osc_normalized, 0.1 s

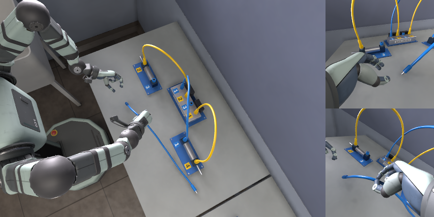R 504 -145 128, -9 43 -90, 97 23 1, 0, tips 14 31 93, 16 43 92, 5 38 52, -9 37 47. L 466 49 61, 15 -67 -72, -98 -22 -1, 29, tips 13 -18 105, 20 -60 105, 5 -60 105, -8 -34 56. Base. Camera 452 -400 1009, 17 26 -95, 91 -42 5

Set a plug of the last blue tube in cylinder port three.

[0.002, -0.001, -0.008, 0.000, 0.000, 0.000, 1.00, 0.000, 0.000, 0.000, 0.000, 0.000, 0.000, 0.000, 0.000, 0.000, 0.000, 0.000, 0.000, 0.000, -0.002, 0.000, 0.000, 0.000, 0.000, 0.29, 0.000, 0.000, 0.000, 0.000, 0.000, 0.000, 0.000, 0.000, 0.000, 0.000, 0.000, 0.000, 0.000, 0.000, 0.000]
